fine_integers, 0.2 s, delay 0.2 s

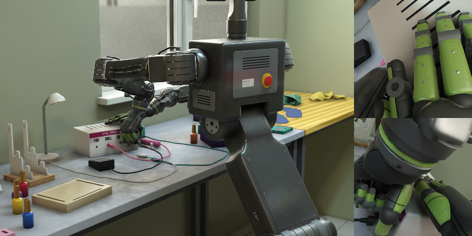R 548 67 54, -1 39 -92, 47 81 34, 30, tips 55 104 75, 27 145 96, 5 152 102, -17 145 97, -39 123 85. L 499 83 30, 3 -31 -95, 3 -95 31, 0, tips 12 -36 105, 19 -58 108, 7 -45 63, -10 -43 56, -22 -42 51. Base. Camera -1300 1276 573, 77 -60 -20, -62 -79 0
54769,6716,5438,-7191,-28869,-5867,2998,5501,10365,7476,2670,14481,9565,531,15246,10179,-1681,14523,9690,-3895,12318,8481,49905,8275,2950,28223,510,411,33,1157,-3597,10490,1854,-5792,10772,668,-4467,6311,-1029,-4318,5591,-2204,-4197,5076,0,0,0

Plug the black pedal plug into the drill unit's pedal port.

53555,6560,2374,-6578,-28505,-4435,2885,5511,10359,7478,2675,14548,9454,424,15003,10484,-824,11738,11773,-2942,10109,10173,49552,8442,3179,28233,328,202,0,2002,-5543,9383,2232,-4024,9542,668,-4469,6302,-1065,-4266,5564,-2148,-4155,5111,-4,-5,-4
